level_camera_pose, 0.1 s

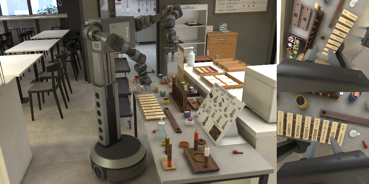R 56 669 1827, 27 96 10, 52 -6 -85, 47. L 233 469 1961, 0 100 0, -95 0 -30, 34. Base. Camera 855, -1 35 94, 100 3 0
R514667707527596510552494415047 L558617740500600500405500470034 B500500500

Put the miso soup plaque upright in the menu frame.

R513677712530595508536496407047
